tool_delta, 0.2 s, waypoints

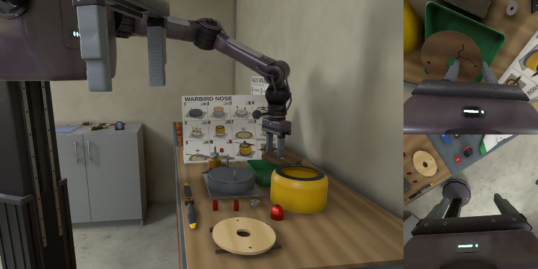R -77 4 324, 0 100 0, -30 0 -95, 110. L 261 281 979, 0 100 0, -36 0 93, 52. Base. Camera 374, 0 21 98, 100 1 0

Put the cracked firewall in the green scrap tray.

R499500500500500500500 L500501517500499500484 B500500500
